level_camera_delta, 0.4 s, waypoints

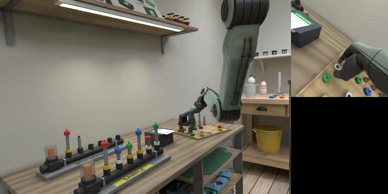R 234 348 1284, -8 100 -4, -77 -4 63, 18, tips 19 30 149, 20 83 150, 8 52 89, -13 49 79. Base. Camera 378, -1 10 100, 100 6 0

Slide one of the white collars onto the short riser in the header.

R500500500500500500489t500509500i501493501m500500500r500500500 B500500500
